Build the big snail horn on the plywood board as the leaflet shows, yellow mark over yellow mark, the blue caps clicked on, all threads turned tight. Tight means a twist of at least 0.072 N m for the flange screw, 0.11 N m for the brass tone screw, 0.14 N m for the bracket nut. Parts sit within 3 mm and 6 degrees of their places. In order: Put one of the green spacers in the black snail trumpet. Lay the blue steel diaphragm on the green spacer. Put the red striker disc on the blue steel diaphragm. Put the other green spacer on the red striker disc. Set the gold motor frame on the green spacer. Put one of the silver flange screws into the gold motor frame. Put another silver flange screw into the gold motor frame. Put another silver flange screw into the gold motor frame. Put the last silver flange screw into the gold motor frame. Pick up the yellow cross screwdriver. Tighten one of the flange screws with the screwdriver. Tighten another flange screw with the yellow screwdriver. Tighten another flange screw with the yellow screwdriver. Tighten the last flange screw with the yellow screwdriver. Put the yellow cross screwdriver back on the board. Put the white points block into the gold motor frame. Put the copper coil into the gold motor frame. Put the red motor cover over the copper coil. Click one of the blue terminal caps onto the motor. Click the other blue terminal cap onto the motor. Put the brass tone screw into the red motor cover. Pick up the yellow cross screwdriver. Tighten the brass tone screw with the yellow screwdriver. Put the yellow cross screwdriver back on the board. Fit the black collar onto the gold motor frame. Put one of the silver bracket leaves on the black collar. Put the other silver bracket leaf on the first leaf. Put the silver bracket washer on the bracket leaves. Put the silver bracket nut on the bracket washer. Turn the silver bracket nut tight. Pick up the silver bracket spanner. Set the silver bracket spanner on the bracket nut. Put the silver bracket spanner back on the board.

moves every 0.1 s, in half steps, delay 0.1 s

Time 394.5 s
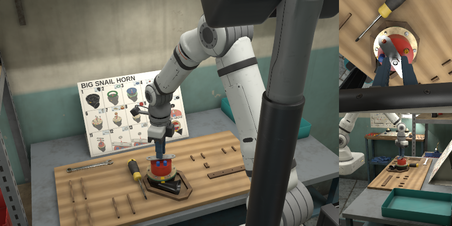C530 R494679492500600500519500598019e533557436

R501500498499374502500
R500500500499374502500
R500500500500374500500
R500500500500376500500
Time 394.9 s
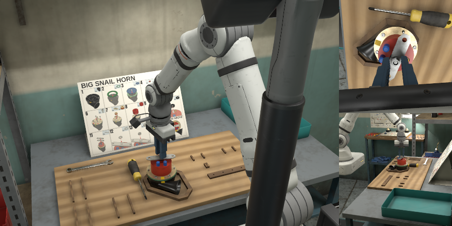C530 R495679492500600500437500578019e533557436

R500500500500376500500
R500500500500374500500
R500498500500374500500
R501498498499374502500
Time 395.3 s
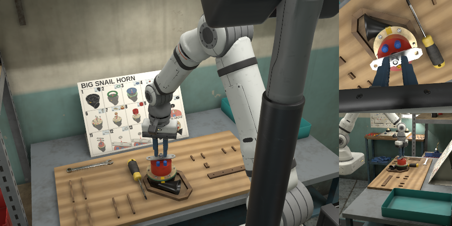C530 R494679492500600500400500501019e533557436

R500500500499376502500
R500500500500376500500
R500500500500374500500
R500498500500374500500
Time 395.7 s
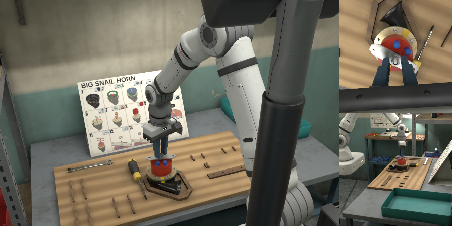C530 R494679492500600500434500425019e533557436

R500500500500376500500
R500500500500376500500
R501500498500374500500
R502500501499374502500
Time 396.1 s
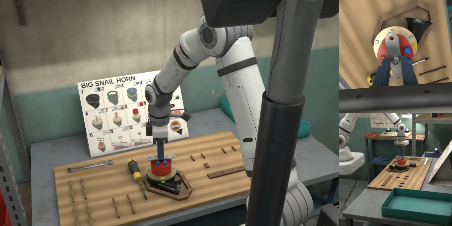C530 R494679492500600500516500401019e533557436

R500500500499376502500
R500500500499376502500
R501500498502382501481
R501498498502422501500
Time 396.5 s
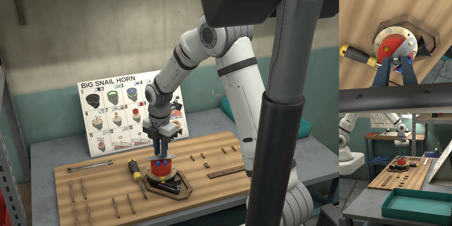C530 R494679492500600500586500448019e533557437

hold
hold
R499500502500508500500
R499500502500548500500
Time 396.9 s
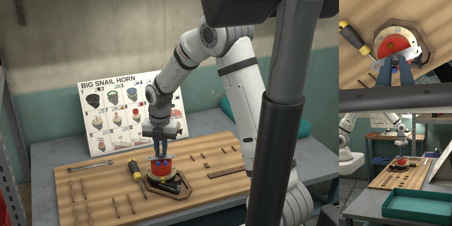C530 R495679492500600500598500481013e533557436

R500500500500594500500
R500500500500620500500
R500500500500624500500
R500500500500624500500
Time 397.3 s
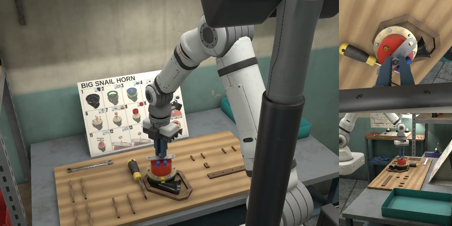C530 R495679492500600500575500433012e533557436

R500500500499626497500
R500500500498626499500
R500500500500624500500
R500500500500624500500
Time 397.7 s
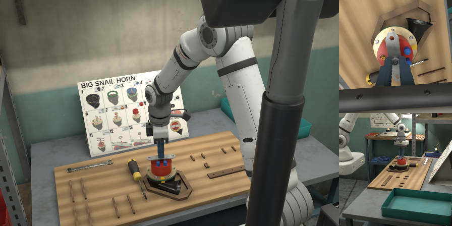C530 R495679492500600500497500400012e533557436

R500500500500626500500
R500500500500626500500
R500500500500626500500
R500500500498624499500
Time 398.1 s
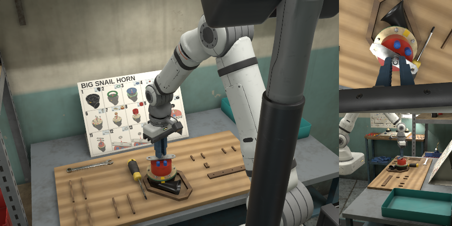C530 R495679492500600500422500438012e533557436

R500500500498624499500
R500500500500626500500
R500500500501626498500
R500500500501626498500
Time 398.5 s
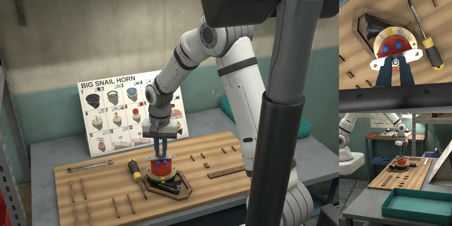C530 R495679492500600500405500531012e533557436

R500500500500624500500
R500500500500624500500
R500500500500626500500
R500500500500626500500
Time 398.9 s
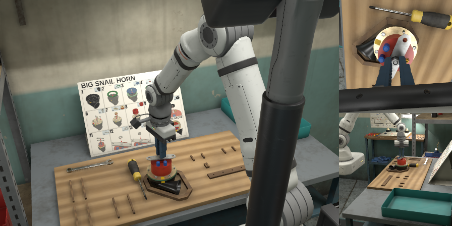C530 R495679492500600500452500588012e533557436

R500500500500626500500
R500500500500624500500
R500500500500616500500
R499500502498576499500
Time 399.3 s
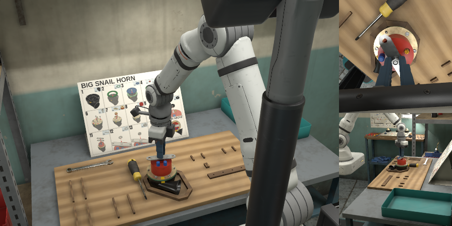C530 R495679492500600500537500593012e533557436

R499500502498532499500
R499500502500506500500
R500500500
hold
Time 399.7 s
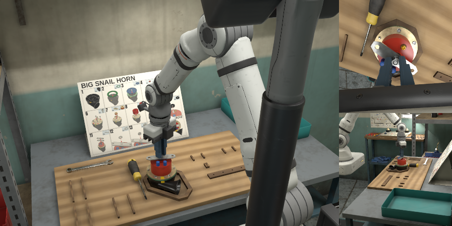C530 R495679492500600500566500575012e533557437

R500500500500500500510
R500500500500500500507
hold
hold
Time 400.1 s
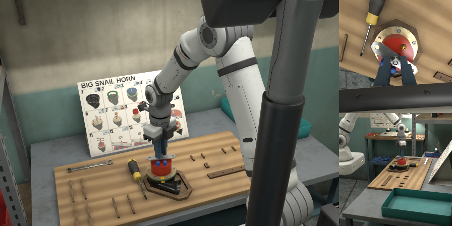C530 R495679492500600500566500575021e533557436

R500498500500474500500
R500498500500428500500
R500500500500390500500
R500500500500376500500
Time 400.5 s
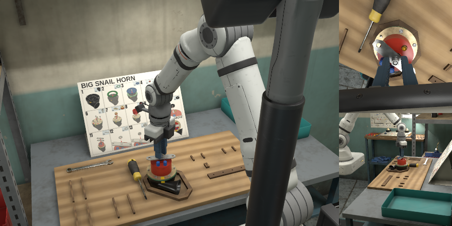C530 R495679492500600500549500587019e533557436

R500500500500376500500
R500500500499376502500
R501500498499374502500
R501500498500374500500
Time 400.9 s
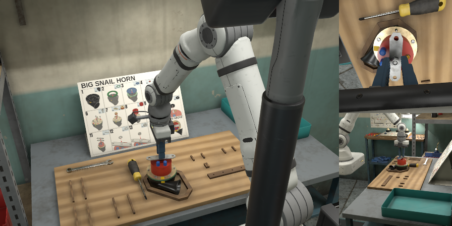C530 R494679492500600500465500594019e533557436

R500500500500376500500
R498498499500376500500
R500500500499374502500
R500500500499374502500
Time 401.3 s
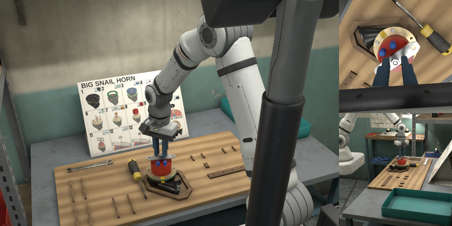C530 R494679492500600500406500534019e533557436

R500500500500376500500
R500498500500376500500
R501500498500374500500
R500500500500374500500
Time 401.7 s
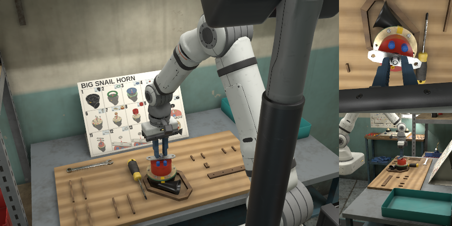C530 R494679492500600500414500450019e533557436

R500500500500374500500
R500498500499376502500
R500500500499376502500
R500500500500376500500
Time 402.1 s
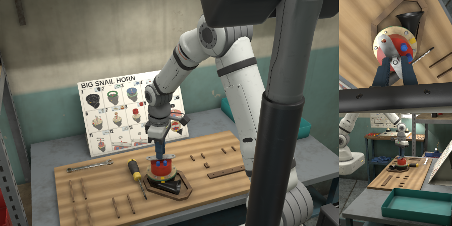C530 R494679492500600500483500401019e533557437

R500500500502374501500
R501500498502374501500
R503500499500374500500
R500498500500376500500
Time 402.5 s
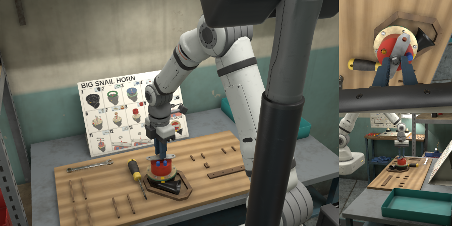C530 R494679492500600500565500424019e533557436

R499498502500402500481
R500500500500448500500
R500500500500484500500
hold
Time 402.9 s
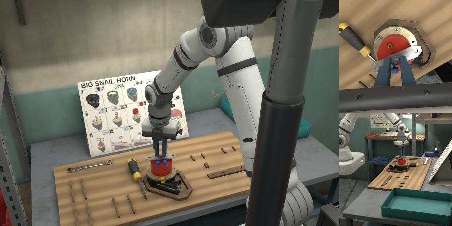C530 R495679492500600500598500480013e533557436

hold
hold
R500500500500526500500
R500500500500572500500
R500500500500610500500
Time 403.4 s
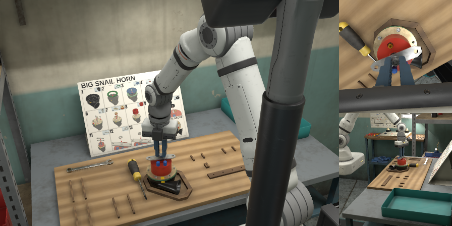C530 R495679492500600500597500475012e533557436

R500500500500624500500
R500500500500624500500
R500500500500624500500
R500500500500626500500
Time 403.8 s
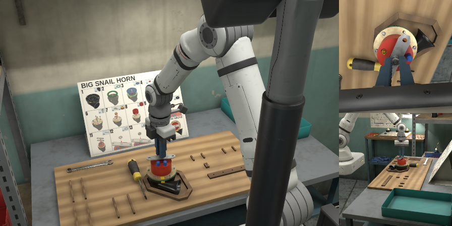C530 R495679492500600500549500413012e533557436

R500500500500626500500
R500500500500624500500
R500500500500624500500
R500500500499626497500
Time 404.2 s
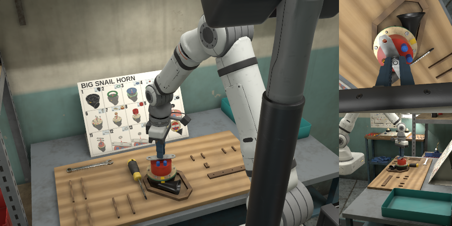C530 R495679492500600500465500406012e533557436

R500500500498626499500
R500500500500624500500
R500500500500624500500
R500500500500626500500
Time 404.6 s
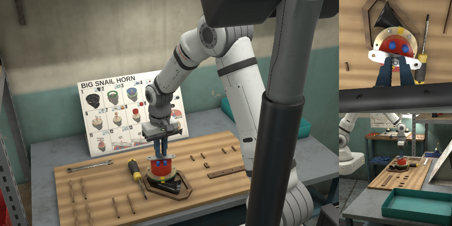C530 R495679492500600500406500466012e533557436

R500500500500626500500
R500500500501626498500
R500500500501624498500
R500500500500624500500
